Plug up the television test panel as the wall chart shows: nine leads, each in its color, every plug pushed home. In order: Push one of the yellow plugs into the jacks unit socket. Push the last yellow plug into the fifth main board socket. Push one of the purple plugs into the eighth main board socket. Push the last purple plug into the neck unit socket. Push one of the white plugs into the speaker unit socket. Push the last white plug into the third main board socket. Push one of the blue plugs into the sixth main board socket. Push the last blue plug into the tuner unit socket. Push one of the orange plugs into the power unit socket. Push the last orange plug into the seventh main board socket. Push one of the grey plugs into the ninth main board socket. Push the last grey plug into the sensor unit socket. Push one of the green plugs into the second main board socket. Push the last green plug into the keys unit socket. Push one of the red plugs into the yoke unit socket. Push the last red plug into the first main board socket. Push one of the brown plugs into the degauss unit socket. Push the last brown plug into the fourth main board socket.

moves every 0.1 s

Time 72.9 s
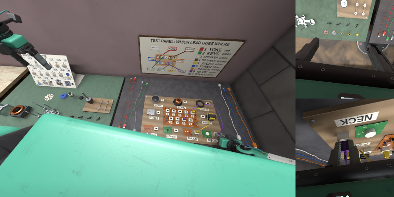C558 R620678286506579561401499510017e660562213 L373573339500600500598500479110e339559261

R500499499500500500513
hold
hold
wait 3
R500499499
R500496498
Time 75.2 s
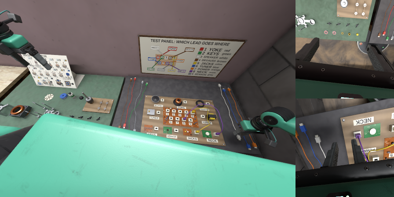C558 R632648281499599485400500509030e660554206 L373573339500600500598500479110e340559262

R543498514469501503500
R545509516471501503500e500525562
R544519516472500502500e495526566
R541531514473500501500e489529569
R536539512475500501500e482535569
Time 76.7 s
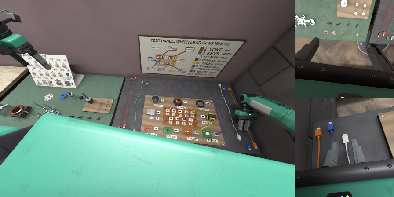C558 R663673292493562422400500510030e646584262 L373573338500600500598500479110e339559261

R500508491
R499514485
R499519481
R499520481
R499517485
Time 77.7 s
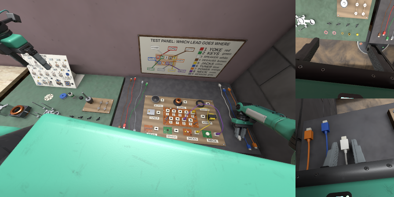C558 R663686282493562422400500510030e645590259 L373573338500600500598500479110e340559261

R500501498
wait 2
R500501498500499500470
hold
R500501498500500500500
hold
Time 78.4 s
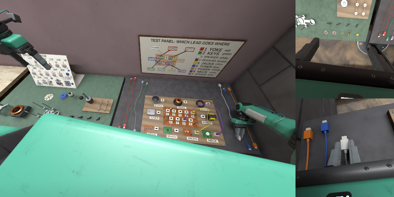C558 R663686282493561421400500509017e645591259 L373573338500600500598500479110e340559261

hold
hold
R502498499
R501493500
R499484502502500500500
R496475504504500500500e512479491
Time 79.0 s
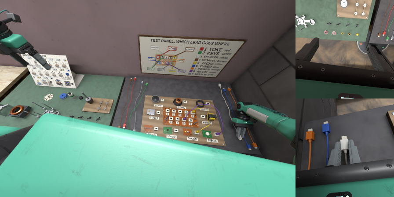C558 R662683283493562422400500509017e646588257 L373573338500600500598500479110e339559261

R491464507507500499500
R486456510509500499500
R481449512513500499500
R477445513515501499500
R473446515517501499500
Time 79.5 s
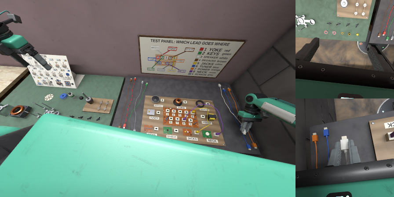C558 R655661289495576436400501509017e656572243 L373573338500600500598500479110e339559261

R469450517517500499500
R463455521517500499500
R458461524517501499500e504483489
R453468526517500499500
R449475528517500499500
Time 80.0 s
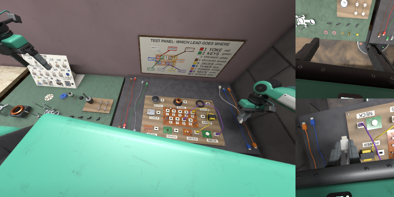C558 R635639300498593462400501509017e660562234 L373573338500600500598500479110e339559261

R446483530517500499500
R445489530517500499500
R443495531517500499500
R442499531516500499500
R441501531516500499500e490508536
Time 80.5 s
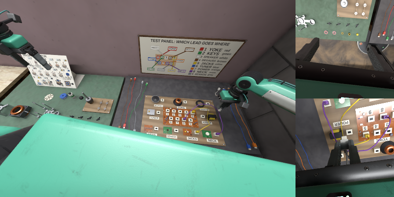C558 R606634317500600491400501509017e657565245 L373573338500600500598500479110e340559261

R442500531516500499500
R442499531517500499500
R442500531517500499500
R442502531516500499500
R443504531516500499500
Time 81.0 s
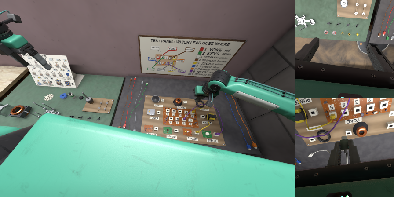C558 R575634333503598520400501510017e648572266 L373573338500600500598500479110e340559261

R444508530517500499500e468520543
R445513530517500498500e465521542
R446516529517500498500e461525539
R447518528517500498500e459528534
R451520526516500498500e459528528
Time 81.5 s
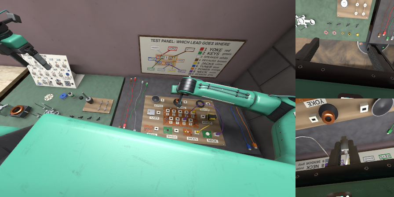C558 R546641349505588548401500510017e629584287 L373573338500600500598500479110e340559261

R457522523515499498500e460526523
R468524517511499499500e468522515
R480526511508500499500
R491528506
R498530501
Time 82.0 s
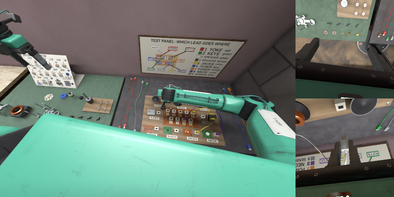C558 R530654357507578562401500510017e614596294 L373573338500600500598500479110e340559261

R502529500
R502529499e495511496
R502526499e495509497
R501522498e495509497
R501516498e496507498
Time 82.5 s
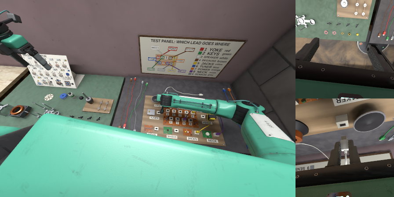C558 R530669357507578562401500510017e611603291 L373573338500600500598500479110e340559261

R501510498
R501504499
hold
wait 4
R502498499
hold
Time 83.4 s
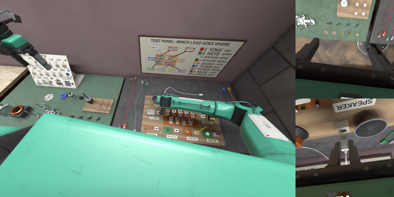C558 R530671357507578562401500510017e611603291 L373573338500600500598500479110e340559261

hold
hold
R500501499
R500503499
R500504498
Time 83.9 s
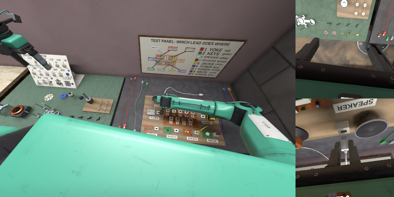C558 R530672358507578562401501510017e611604291 L373573338500600500598500479110e340559261

R500504498
R500505498
R500505498
R501505498
R501505499
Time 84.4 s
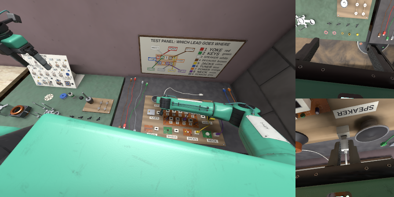C558 R530675357507578562401500510017e610605290 L373573338500600500598500479110e340559261

R501505499
R501506500
R501507500
R502508500
R502509500
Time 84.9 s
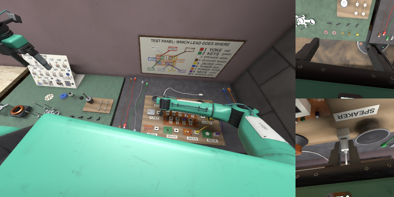C558 R530677358507577563401500510017e609606290 L373573338500600501598500479110e340559262

R502511500
R501510500500500500500
R502512500e496502501
R501500500499500500500e500499501
hold
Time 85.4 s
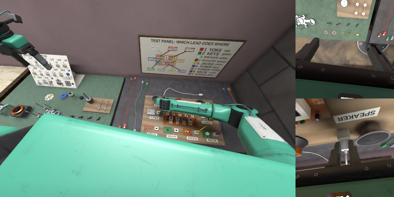C558 R530677357507577563401500510017e609607290 L373574339500600500598500479110e340559261

hold
hold
hold
hold
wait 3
R501499499
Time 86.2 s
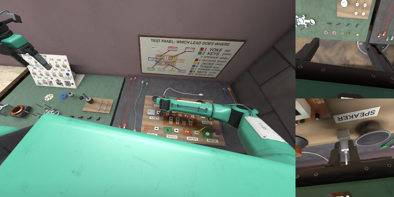C558 R530677357507577563401500510017e609607290 L373573338500600500598500479110e340559261

hold
hold
hold
R501499499500500500513
hold
hold
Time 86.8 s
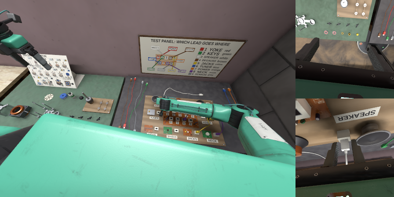C558 R530677357507578563401500510030e609607289 L373573338500600500598500479110e340559261

hold
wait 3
R500497498
R500495497
R500488493
R500481488
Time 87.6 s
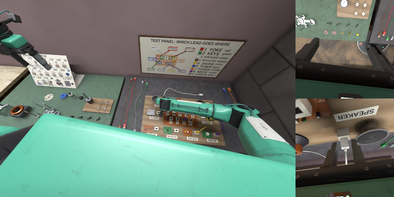C558 R529675356507578563400500510030e610606289 L373573338500600500598500479110e340559261

R500473483
R499467480499500500500e509488503
R501463481497498498500e510482506
R505463485495495495500e510478508
R511467491492491492500e511472510
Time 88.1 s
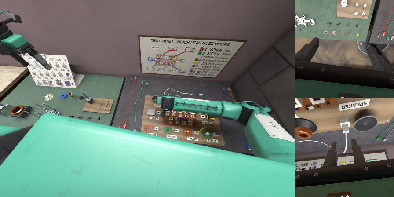C558 R530657347507580559400505505030e617596292 L373573338500600500598500479110e340559261

R518472497489488489500
R526480504485485486500
R533487509483483484500
R541494513483483484500
R546499515483483484500
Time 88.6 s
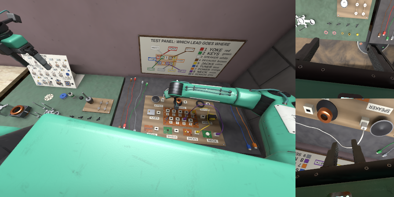C558 R544649350514590541407526476030e622582294 L373573338500600500598500479110e340559261

R549502516482482483500e506472505
R549503517482482483500e502474507
R549502517483482484500e499479507
R549502517483482484500e497484507
R550501517483482483500e494487508
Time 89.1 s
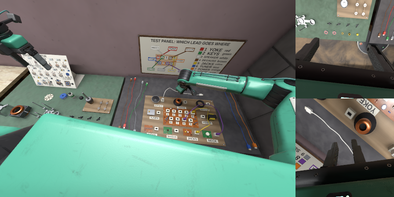C558 R570651359532593520431537438030e624570297 L373573338500600500598500479110e340559261

R550502517483482483500e491488510
R548504516483482483500
R546507516484482483500
R541515514484482483500
R537521513483482483500
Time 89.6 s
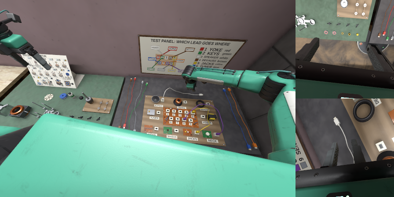C558 R594655369555583507466529410030e618567302 L373573338500600500598500479110e340559261

R533527511483482483500
R529530510484482483500
R526529508485483485500e470521513
R522526507487486487500
R516519506491489490500
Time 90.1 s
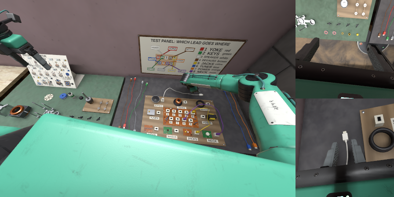C558 R609670374575566504500506400030e605576307 L373573338500600500598500479110e340559260

R510513503494492493500
R505506501497495497500
R502503499499498499500
hold
hold
